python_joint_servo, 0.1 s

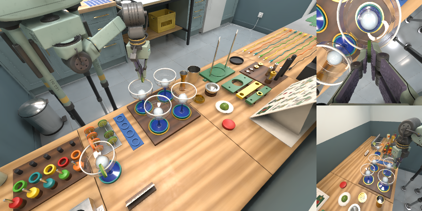R joints -88 106 62 121 61 104 19, 551 139 197, 0 0 -100, -87 -50 0, 6. Torso joints 605. Base. Camera 986 -236 605, -46 49 -74, 76 64 -5
arm.servo_j([-1.532, 1.848, 1.084, 2.110, 1.069, 1.822, 0.337])
arm.gripper.move(0.006)
torso.move(0.605)
base.move(0.000, 0.000, 0.000)

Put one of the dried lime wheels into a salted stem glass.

arm.servo_j([-1.533, 1.842, 1.093, 2.120, 1.078, 1.815, 0.335])
arm.gripper.move(0.007)
